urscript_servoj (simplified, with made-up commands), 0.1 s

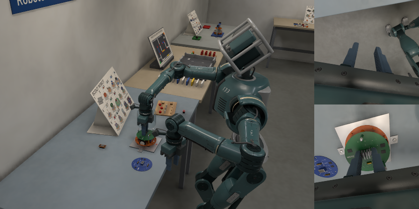R joints 94 6 -108 70 -80 76 77, 515 3 923, 0 -1 -100, -26 -97 1, 23. L joints 118 83 -112 119 -84 94 -2, 357 379 1022, -1 0 -100, -60 -80 1, 37. Torso joints 414. Base. Camera 379 1327 1819, 5 -88 -48, -100 -7 4
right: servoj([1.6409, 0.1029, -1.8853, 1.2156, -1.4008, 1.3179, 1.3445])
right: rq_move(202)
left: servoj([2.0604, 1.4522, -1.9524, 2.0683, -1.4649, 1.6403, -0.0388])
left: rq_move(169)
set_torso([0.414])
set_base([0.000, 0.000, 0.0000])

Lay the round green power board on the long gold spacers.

right: servoj([1.6400, 0.1035, -1.8859, 1.2170, -1.4019, 1.3164, 1.3455])
right: rq_move(167)
